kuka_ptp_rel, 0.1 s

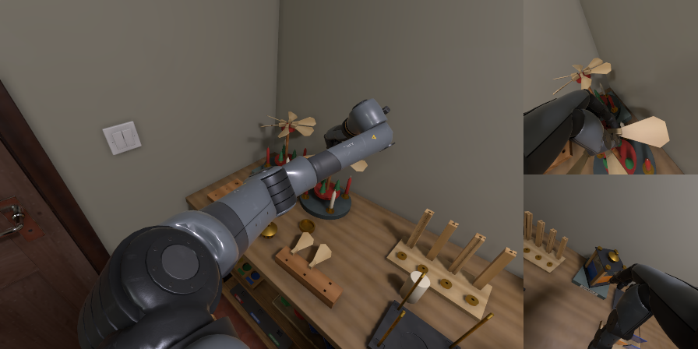R joints 63 93 -48 110 -98 67 -142, 549 -256 1149, 0 0 -100, 100 0 0, 96, tips 17 -13 122, 29 106 123, 6 107 125, -18 107 121. L joints 57 41 -28 51 15 -86 103, 748 486 1058, 33 -1 -94, 1 -100 2, 0, tips 16 -33 124, 24 -56 125, 6 -44 68, -13 -41 60. Torso joints 704. Base. Head 54 36. Camera 102 71 1475, 48 65 -59, 81 -59 0

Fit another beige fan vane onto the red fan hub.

L: PTP_REL {A1 -0.05, A2 0.03, A3 0.02, A4 0.09, A5 0.03, A6 0.06, A7 -0.14}
L: GRIP(3.1)
L: SET_thumb({thumb_x -0.3, thumb_y 1.9, thumb_z 0.1})
L: SET_index({index_x 0.1, index_y -1.8, index_z 0.2})
